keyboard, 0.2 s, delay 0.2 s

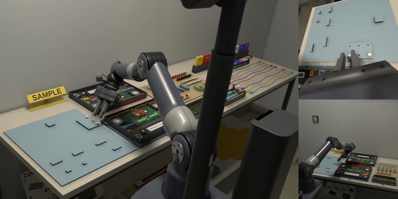R -150 747 1330, -33 75 -57, -86 0 51, 21. Base. Camera 809, 5 44 90, 99 -10 0

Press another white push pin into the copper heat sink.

> a2 s1 i8 q14 l2 z3
